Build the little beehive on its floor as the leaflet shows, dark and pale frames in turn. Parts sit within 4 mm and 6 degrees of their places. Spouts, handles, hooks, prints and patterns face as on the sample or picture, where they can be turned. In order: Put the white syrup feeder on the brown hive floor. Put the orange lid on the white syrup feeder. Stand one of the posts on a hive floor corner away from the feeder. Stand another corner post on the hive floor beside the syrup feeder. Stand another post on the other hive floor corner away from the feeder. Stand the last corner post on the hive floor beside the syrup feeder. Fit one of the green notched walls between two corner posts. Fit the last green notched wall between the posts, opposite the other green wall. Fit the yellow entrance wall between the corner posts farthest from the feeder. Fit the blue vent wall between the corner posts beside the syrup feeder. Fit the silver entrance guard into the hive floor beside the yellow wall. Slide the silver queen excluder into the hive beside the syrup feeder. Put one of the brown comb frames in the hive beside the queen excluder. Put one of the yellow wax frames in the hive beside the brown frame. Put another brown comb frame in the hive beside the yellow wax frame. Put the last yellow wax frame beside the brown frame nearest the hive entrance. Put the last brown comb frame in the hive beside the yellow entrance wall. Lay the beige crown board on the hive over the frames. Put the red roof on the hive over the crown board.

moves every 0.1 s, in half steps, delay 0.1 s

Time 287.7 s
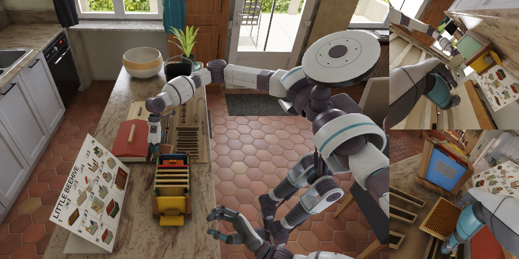C542 R450745489500600500491500400077t521491653i521621654m509555581e533678588 L516704362403475499499507400026t521465653i529419654m506419655e659661294

R502500511501488499500
R502500511501488499500e497494497
R504502510500490500500
R504502513500492500500
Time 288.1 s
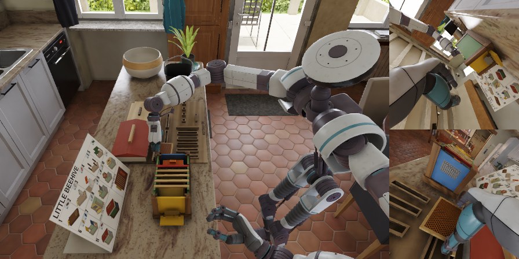C542 R451745491500600500498500400077t521491653i521621654m509555581e533678588 L516704362403475499499507400026t521465653i529419654m506419655e659661294

hold
hold
R500500500500498500500
Rt499507501i501493501m500501500
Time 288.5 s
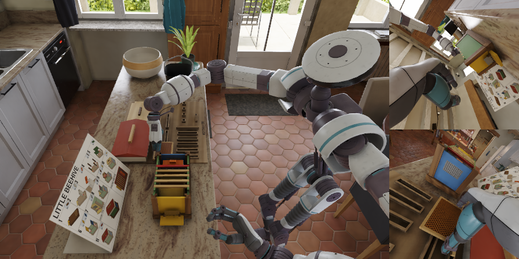C542 R451745492500600500501500400077t521491653i521621654m509555581e533678588 L516704362403475499499507400026t521465653i529419654m506419655e659661294

hold
hold
Rt500503501i500497501
Rt501500500i499500500m500499500
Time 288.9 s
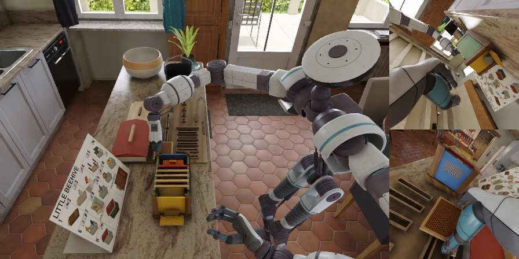C542 R451745492500600500502500400077t521491653i522620654m509555581e533678588 L516704362403475499499507400026t521465653i529419654m506419655e659661294

Rt501499500i500501500
Ri500501500
Rt500499500i500501500
Rt500498500i500502500
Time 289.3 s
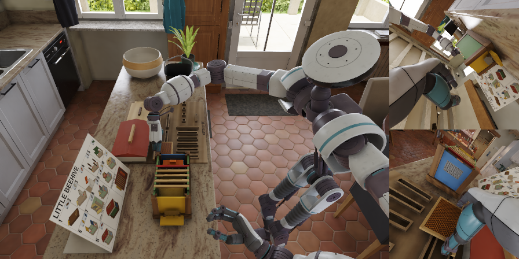C542 R451745492500600500502500400080t521489652i522623654m509555581e533678588 L516704362403475499499507400026t521465653i529419654m506419655e659661294

Rt500496499i500506499m500500502
Rt500498499i500506498m500500506
Ri500504499m500500508
Rm500500507
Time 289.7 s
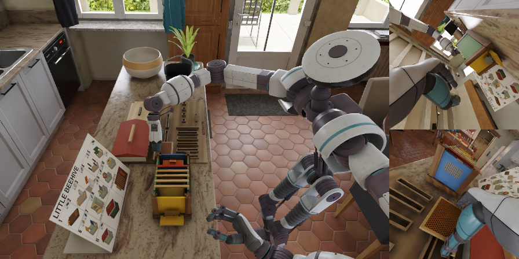C542 R451745492500600500502500400084t521486652i521627653m509554585e533678588 L516704362403475499499507400026t521465653i529419654m506419655e659661294

R500500500500500494500m500500505
R500500500500500489500m500500504
R499502499501500477500
R496502498501502469500
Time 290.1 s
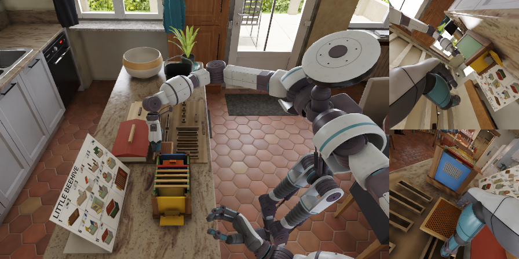C542 R451745493505600500502500400086t521486651i521630653m509554592e532678587 L516704362403475499499507400026t521465653i529419654m506419655e659661294

R496502498501500463500
R496502498500500462500
R496502498500500462500e466506436
R497502500502500460500
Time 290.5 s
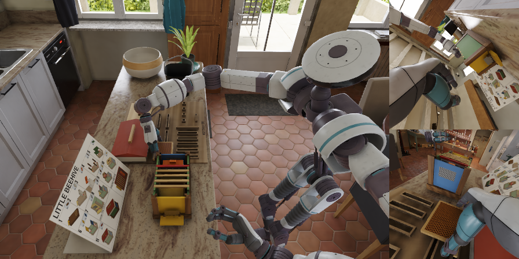C542 R452745492530595500501500400086t521486651i521630653m509554593e526681577 L516704362403475499499507400026t521465653i529419654m506419655e659661294

R497500500503500462500
R499506499503500462500
R499504499501500469500
R500502497501500477500
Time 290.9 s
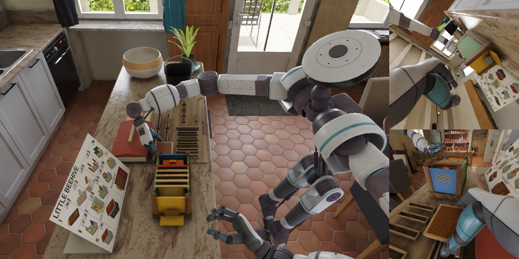C542 R452745492555584501501500400086t521486651i521630653m509554593e520683562 L516704362403475499499507400026t521465653i529419654m506419655e659661294

R501500499501500486500
hold
hold
hold
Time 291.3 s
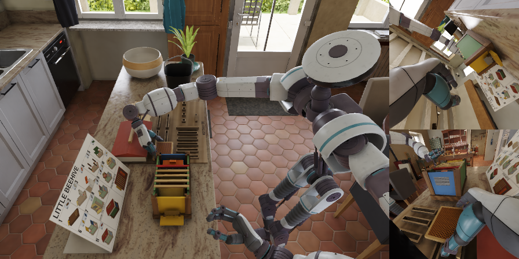C542 R453745492562579501501500400086t521486651i521630653m509554593e518685555 L516704362403475499499507400026t521465653i529419654m506419655e659661294

hold
hold
R499502501
hold
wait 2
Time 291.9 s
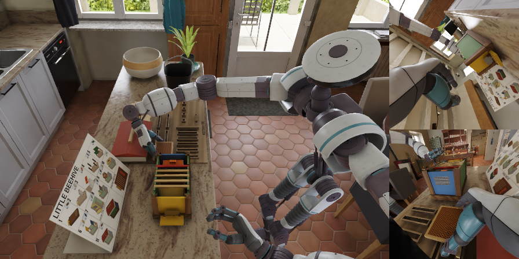C542 R453745492561579501501500400086t521486651i521630653m509554593e517685555 L516704362403475499499507400026t521465653i529419654m506419655e659661294

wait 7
Rt500509502i500498501
R501500501t500512502i500495502
Ri500496501
Rt500504501i500501500
Rt500504501i500497501m500500499
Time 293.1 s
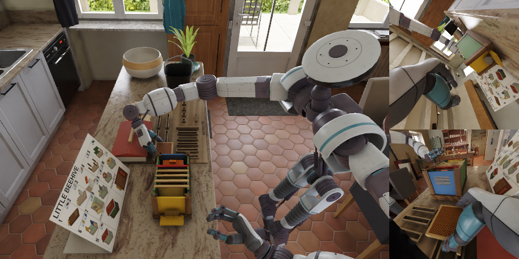C542 R453745492561579501501500400076t521494653i522627654m509554593e518685556 L516704362403475499499507400026t521465653i529419654m506419655e659661294

R500502500500498500500t500509502i500494502m500500496
hold
Rt500509501i500493502m500500496
R500500500m500500496
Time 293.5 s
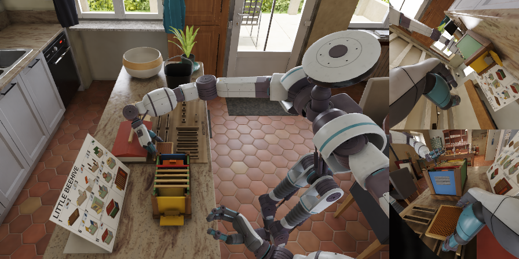C542 R453745492561579501502500400075t522495653i522626654m509554589e517685555 L516704362403475499499507400026t521465653i529419654m506419655e659661294

R500492500m500500496
R500482500m500500496
R500468500e500480511
R500460500499500501500m500500496e499476514
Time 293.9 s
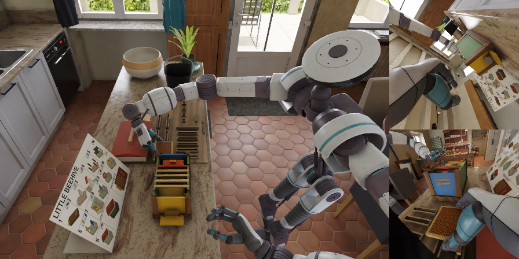C542 R453742492561579501502500400072t521497653i522624655m509554584e517683556 L516704362403475499499507400026t521465653i529419654m506419655e659661294

R501454501493494507500t500509501i499493502e502476517
R503450500485486514500i500496501m500500497
R503456503479480519500t500504500m500501497
R503470500481482518500t500497499i500504498m500500512
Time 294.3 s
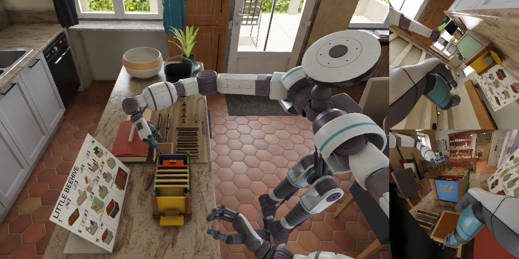C542 R453733492556583499508494401060t521505654i521617656m509555580e518680559 L516704362403475499499507400026t521465653i529419654m506419655e659661294

R501486501490490509500t500500499i500502498
Rt500501499i500502498
Rt500504500i500503498
R500500500500500500500t500505500i500505498
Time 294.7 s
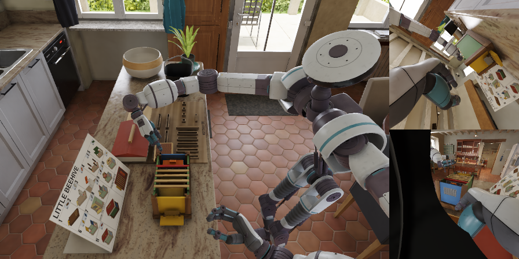C542 R453731492551586497515488402058t522506653i522614657m509554592e519679561 L516704362403475499499507400026t521465653i529419654m506419655e659661294

Rt500505500i500505498
Ri500510498
Rt500504500
Rt500504500
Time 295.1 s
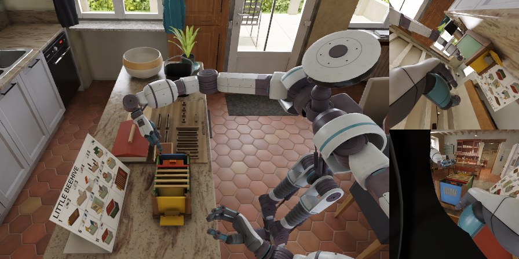C542 R453731493550586497516488402055t522511653i522618656m509554593e519679562 L516704362403475499499507400026t521465653i529419654m506419655e659661294

Rt500504500
Rt500504500
hold
hold
Rt500502500
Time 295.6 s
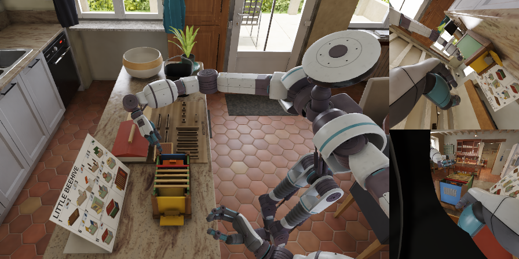C542 R453731492551586497516488402050t522518653i522622655m509554593e519679561 L516704362403475499499507400026t521465653i529419654m506419655e659661294

hold
hold
Rt500502500
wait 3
Rt499501500
hold
hold
Rt500501500
hold
Rt500497500i499501500
Rt501501500i500497501m500500499
Rt500498500i500500499m500500501
Rt500501500i500497500
Rt500501500i500498499
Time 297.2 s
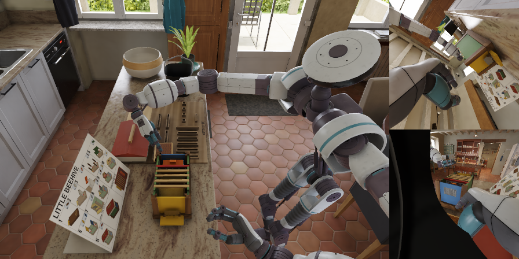C542 R453731492551586497516488402048t522519653i522620655m509554592e519679561 L516704362403475499499507400026t521465653i529419654m506419655e659661294

Rt500502500i500496500
R504500499500500503500t500505500i500494500
R513500499500502506500t500508500i500492500
R524500500502504514500t500508500i500490500
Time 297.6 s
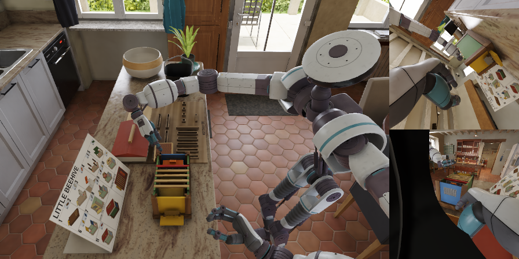C542 R453731492549587497516488402042t521522653i522614655m509554593e520679564 L516704362403475499499507400026t521465653i529419654m506419655e659661294

R535500500503506527500t500507500i500489500
R541500500503508535500t500507500i500489500
R544500500501510537500t500508500i500489500
R543500499501510537500t500508500i500490500e556482590
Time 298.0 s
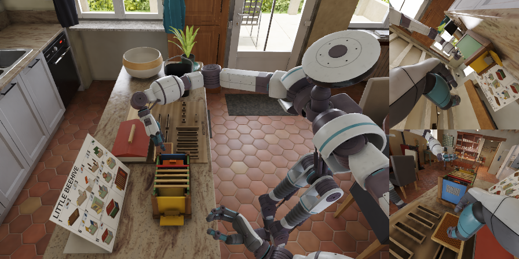C542 R460731492532595498513493401026t521531653i522600655m509554593e528677581 L516704362403475499499507400026t521465653i529419654m506419655e659661294

R541500497501510537500t500507500i501490500
R538504497501510537500t500502500i501489500
R537510499501510537500t500502500i501489500
R531516498501510534500i501489500
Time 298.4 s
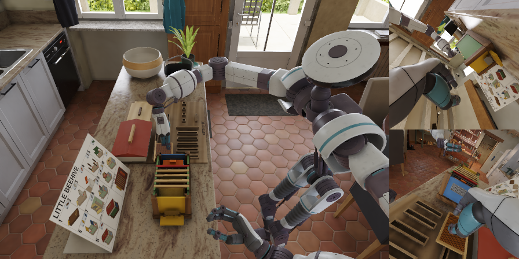C542 R466732492510600498508498400013t521538653i522589655m509554593e536674593 L516704362403475499499507400026t521465653i529419654m506419655e659661294

R524522500501508534500i500494500
R514524498500506527500t500500499i500497500
R509524498499504517500t500505499i500496499m500500499e520498519
R504516499500502508500t500501500i500497500
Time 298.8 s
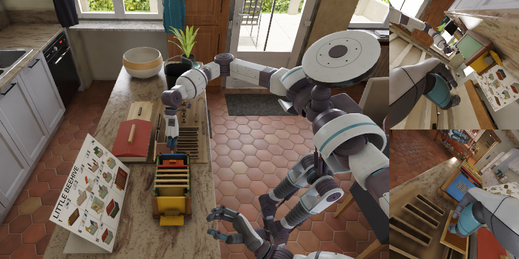C542 R470736492487599500502500400007t521539653i523579655m509554593e545674603 L516704362403475499499507400026t521465653i529419654m506419655e659661294

R501508499t500502500i501496499
Rt500507498i501491498m500500496
Rt500498500i500501500m499500500
Rt500497501
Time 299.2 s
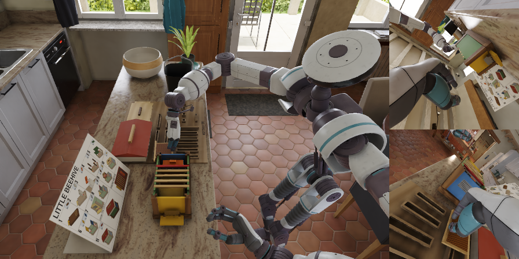C542 R470738491483599500501500400001t522543653i524573654m509554592e546674604 L516704362403475499499507400026t521465653i529419654m506419655e659661294

Ri499505501m500500502
Rm500500501
R499504501496506501500
R498508504489516500500
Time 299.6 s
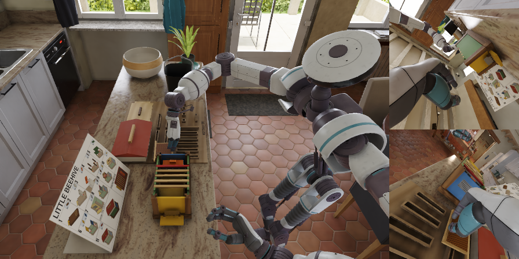C542 R470738491483599500501500400005t521540653i524576655m508554593e546674604 L516704362403475499499507400026t521465653i529419654m506419655e659661294

R500512506486520499500
R500510503
R501508499
R501508499500500503500
